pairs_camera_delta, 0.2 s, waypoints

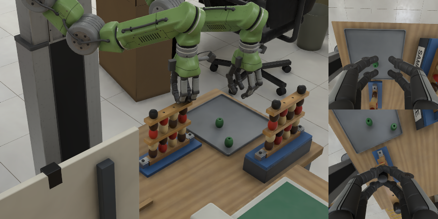R 58 -35 1521, -3 83 56, 38 53 -76, 0, tips 19 -5 146, 18 5 147, -18 4 146, -18 -5 146. L 253 -62 1657, -3 82 57, 68 43 -60, 22, tips 19 19 147, 18 -19 146, -18 -19 147, -18 19 146. Base. Camera 1019, 3 -82 -57

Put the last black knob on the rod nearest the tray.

R: position x=+0 y=+0 z=+0 rotation rx=+0.1 ry=-0.5 rz=-0.3 thumb thumb_x=+0 thumb_y=+19 thumb_z=-12 index index_x=+0 index_y=-29 index_z=-20 middle middle_x=+0 middle_y=-28 middle_z=-18 ring ring_x=+0 ring_y=+26 ring_z=-17 | L: position x=-1 y=+1 z=+0 rotation rx=-0.1 ry=-0.4 rz=+0.0 grip=-1 thumb thumb_x=+0 thumb_y=-1 thumb_z=+0 index index_x=+0 index_y=+1 index_z=+0 middle middle_x=+0 middle_y=+1 middle_z=+0 ring ring_x=+0 ring_y=-1 ring_z=+0 | base forward=+0 left=+0 turn_left=+0.0
